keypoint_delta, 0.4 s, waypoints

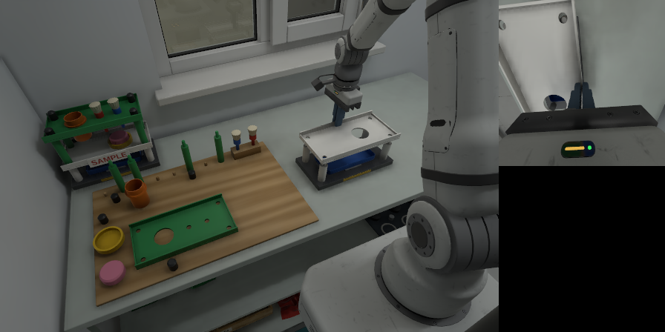R 244 548 763, -1 100 2, -38 -2 92, 3. Base. Camera 674, -3 69 72, 100 5 0

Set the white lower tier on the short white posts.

R500510500498501504501501495 B500500500
